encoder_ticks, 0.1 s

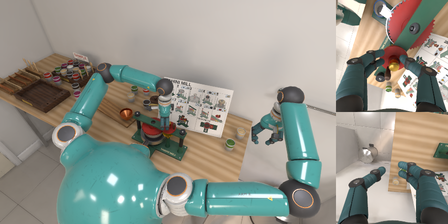R joints 103 99 -64 93 109 -112 -76, 399 -450 312, 0 0 -100, -15 99 0, 27, tips 0 -23 146, 12 21 146, -12 22 147. L joints 116 40 -72 105 -71 91 120, 364 -16 218, 1 -1 -100, 88 48 0, 33, tips 0 26 146, 12 -24 146, -12 -24 147. Torso joints 468. Base. Camera -187 -289 926, 64 30 -71, 45 -89 3
3221,3170,1315,3102,3286,778,1180,27,0,-23,146,12,21,146,-12,22,147,3370,2499,1229,3246,1242,3084,3418,33,0,26,146,12,-24,146,-12,-24,147,468,0,0,2048

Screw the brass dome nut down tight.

3221,3170,1315,3101,3286,778,1179,27,0,-23,146,12,21,146,-12,22,147,3399,2485,1203,3245,1264,3061,3681,33,0,26,146,12,-24,146,-12,-24,146,468,0,0,2048
